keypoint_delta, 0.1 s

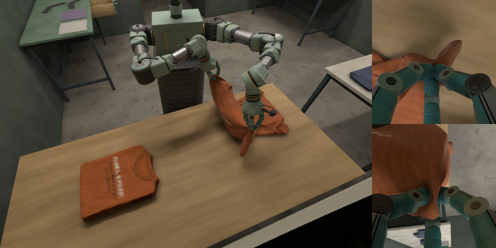R 148 644 835, 43 89 17, 24 -29 93, 1, tips 0 -11 146, 7 3 147, -7 2 148. L 288 661 485, 19 95 -26, -37 -17 -91, 0, tips 0 7 148, 7 -3 147, -6 -7 148. Base. Camera 893, -2 79 61, 100 2 0

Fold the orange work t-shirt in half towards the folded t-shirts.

R468523489500508468517482541t500528481i464480465m537481464 L472518488491493460525507545t500467476i464520465m537524463 B500500500
